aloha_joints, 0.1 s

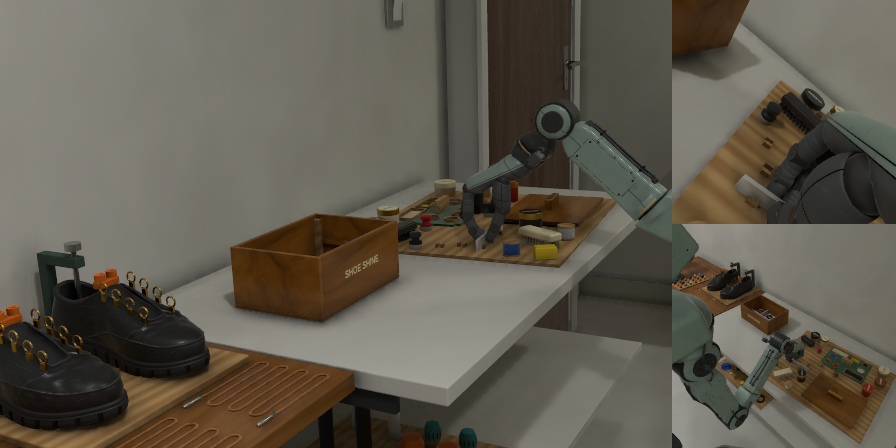R joints 3 7 125 1 -92 -1, 583 -2 31, 5 0 -100, 100 -2 5, 0, tips 19 47 148, 31 67 149, 8 67 149, -13 48 78. Torso joints 519. Base. Camera 85 1625 481, 44 -87 -24, -90 -44 -5
[0.050, 0.123, 2.177, 0.017, -1.601, -0.021, 0.00, 0.019, 0.047, 0.148, 0.031, 0.067, 0.149, 0.008, 0.067, 0.149, -0.013, 0.048, 0.078, 0.519, 0.000, 0.000, 0.000]

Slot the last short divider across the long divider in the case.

[0.050, 0.127, 2.182, 0.017, -1.609, -0.021, 0.00, 0.022, 0.073, 0.137, 0.028, 0.054, 0.145, 0.007, 0.054, 0.143, -0.013, 0.048, 0.074, 0.519, 0.000, 0.000, 0.000]
